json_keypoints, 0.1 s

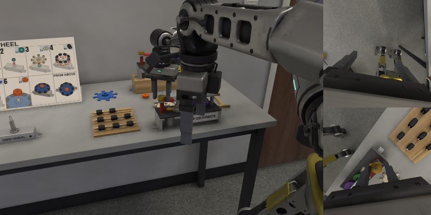R 523 -113 125, 0 0 -100, 100 -1 0, 40. L 317 251 257, 0 0 -100, 0 -100 0, 110. Base. Camera 214 725 542, 31 -83 -46, -94 -34 0
{"right": {"points": [522.0, -112.9, 245.0, 492.6, -112.7, 124.9, 552.5, -113.2, 125.1]}, "left": {"points": [317.2, 250.8, 377.0, 317.3, 185.8, 257.0, 317.1, 315.8, 257.0]}, "base": [0.0, 0.0, 0.000]}

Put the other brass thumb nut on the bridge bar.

{"right": {"points": [519.7, -122.6, 253.0, 486.8, -123.8, 132.8, 553.7, -121.5, 133.1]}, "left": {"points": [317.2, 250.7, 377.0, 317.3, 185.7, 257.0, 317.1, 315.7, 257.0]}, "base": [0.1, 0.0, 0.000]}
